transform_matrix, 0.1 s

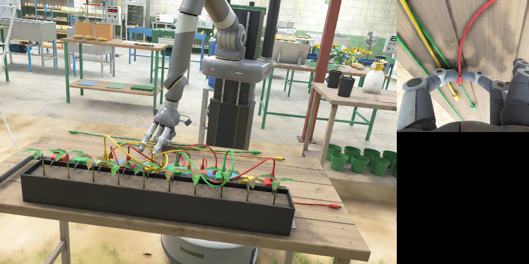R 483 -105 13, 15 -9 -98, 99 1 15, 6, tips 0 -22 157, 30 114 166, 0 7 160, -30 114 166. Base. Camera 1640 534 572, -87 -36 -34, -41 91 9
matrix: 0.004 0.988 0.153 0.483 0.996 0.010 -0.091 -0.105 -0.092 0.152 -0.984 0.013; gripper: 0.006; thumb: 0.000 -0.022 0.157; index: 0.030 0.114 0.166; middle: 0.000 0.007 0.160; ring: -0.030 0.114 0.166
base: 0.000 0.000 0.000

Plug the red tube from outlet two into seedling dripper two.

matrix: 0.006 0.988 0.156 0.482 0.996 0.009 -0.093 -0.105 -0.093 0.156 -0.983 0.015; gripper: 0.000; thumb: 0.000 -0.013 0.154; index: 0.030 0.106 0.171; middle: 0.000 -0.006 0.152; ring: -0.030 0.105 0.171
